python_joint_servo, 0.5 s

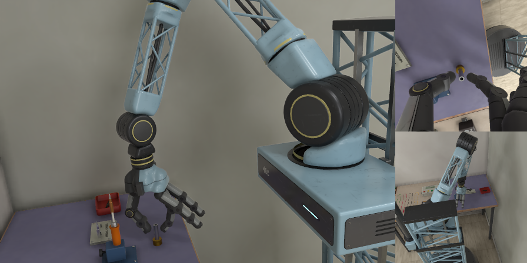R joints 58 39 32 134 -53 26 -140, 435 -222 60, -6 2 -100, -94 35 7, 25, tips 0 -25 176, 30 125 157, 0 23 178, -30 125 157. Torso joints 545. Camera 487 708 591, -19 -94 -29, -97 22 -7
arm.servo_j([1.020, 0.673, 0.562, 2.337, -0.927, 0.448, -2.448])
arm.gripper.move(0.025)
arm.move_thumb(0.000, -0.025, 0.176)
arm.move_index(0.030, 0.125, 0.157)
arm.move_middle(0.000, 0.023, 0.178)
arm.move_ring(-0.030, 0.125, 0.157)
torso.move(0.545)

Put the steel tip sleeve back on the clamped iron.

arm.servo_j([1.019, 0.672, 0.559, 2.339, -0.927, 0.445, -2.441])
arm.gripper.move(0.013)
arm.move_thumb(0.000, -0.019, 0.176)
arm.move_index(0.030, 0.125, 0.156)
arm.move_middle(0.000, 0.017, 0.178)
arm.move_ring(-0.030, 0.124, 0.157)
